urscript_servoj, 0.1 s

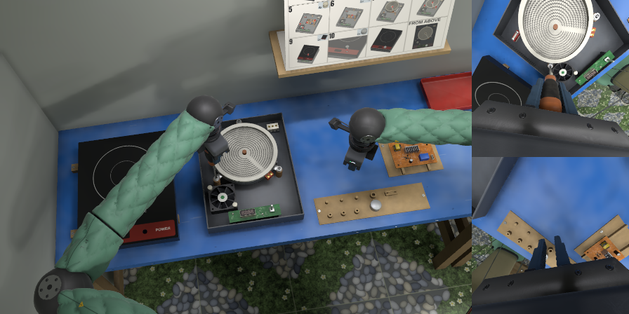R joints 65 43 -81 116 -111 90 23, 656 -119 117, 0 0 -100, 75 -66 0, 17. L joints 68 51 -73 107 77 -94 -15, 754 264 200, 0 0 -100, -93 -37 0, 29. Torso joints 768. Base. Camera 105 317 1415, 46 -8 -89, -26 -96 -5
servoj([1.1295, 0.7441, -1.4153, 2.0184, -1.9319, 1.5762, 0.4038]) # right
rq_move(215) # right
servoj([1.1884, 0.8902, -1.2690, 1.8617, 1.3352, -1.6324, -0.2672]) # left
rq_move(188) # left
set_torso([0.768])
set_base([0.000, 0.000, 0.0000])

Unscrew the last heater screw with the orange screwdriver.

servoj([1.1300, 0.7440, -1.4151, 2.0182, -1.9310, 1.5767, 0.4036]) # right
servoj([1.1677, 0.8852, -1.2459, 1.8561, 1.3254, -1.6420, 0.2143]) # left
rq_move(255) # left
